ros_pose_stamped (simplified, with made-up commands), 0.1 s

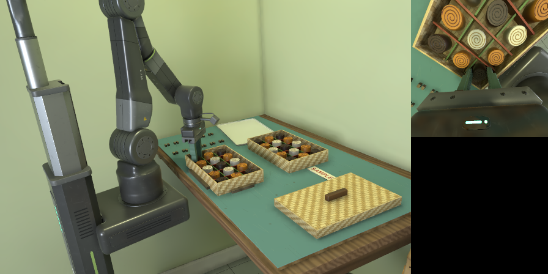R 288 7 52, 0 0 -100, -80 -60 0, 34. Base. Camera -274 -1042 554, 47 81 -34, 84 -53 -10
pose: {position: {x: 0.2881, y: 0.0074, z: 0.0523}, orientation: {x: -0.895, y: 0.446, z: 0.001, w: 0.001}}
gripper: {position: 0.0339}
base: {forward: 0.0000, left: 0.0000, turn_left: 0.000}

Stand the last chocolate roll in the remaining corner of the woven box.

pose: {position: {x: 0.2881, y: 0.0074, z: 0.0526}, orientation: {x: -0.895, y: 0.446, z: 0.000, w: 0.002}}
gripper: {position: 0.0369}
base: {forward: 0.0000, left: -0.0001, turn_left: 0.000}
